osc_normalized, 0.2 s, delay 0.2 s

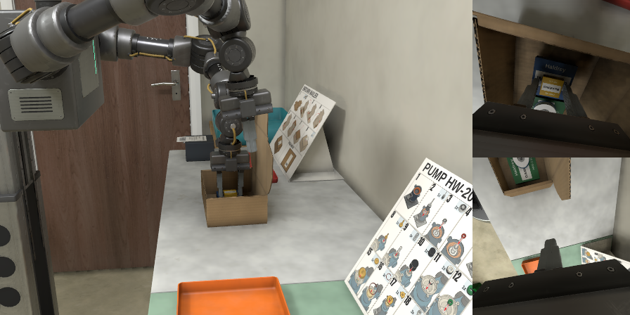R 527 -251 251, 14 0 -99, 99 3 14, 0. L 498 40 34, -1 0 -100, 100 4 -1, 48. Base. Camera 402 -1291 536, 8 96 -28, 100 -9 -2

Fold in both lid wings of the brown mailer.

[0.000, 0.000, 0.000, 0.000, 0.000, 0.000, 1.00, -0.006, 0.001, 0.272, 0.000, 0.000, 0.000, 0.13, 0.000, 0.000, 0.000]
